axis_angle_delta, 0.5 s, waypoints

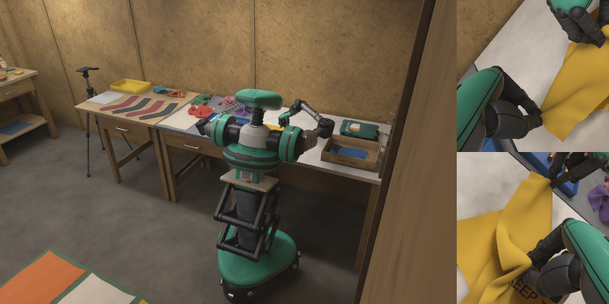R 590 15 48, 0 -1 -100, 0 100 -1, 0, tips 16 38 124, 21 52 126, 5 52 125, -13 47 122, -28 49 109. L 561 180 80, 2 -1 -100, -94 34 -3, 0, tips 14 -43 125, 17 -52 126, 6 -45 63, -10 -43 56, -22 -42 51. Base. Camera -1395 -652 1164, 74 42 -53, 46 -89 -5

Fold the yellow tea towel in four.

right position: 0.0 1.7 -1.3; rotation: 0.97 -0.13 -0.19 1.2; gripper: 0.0; thumb: 0.3 3.2 -1.5; index: -0.1 -1.9 -0.9; middle: 0.0 -1.0 -0.5; ring: 0.0 0.0 0.0; little: 0.0 0.1 0.0
left position: 0.0 1.7 -0.6; rotation: 0.35 0.67 0.65 0.2; thumb: 0.5 -3.3 -1.7; index: 0.7 3.2 -1.8; middle: 0.0 0.0 0.0; ring: 0.0 0.0 0.0; little: 0.0 0.0 0.0
base: 0.0 0.0 0.0
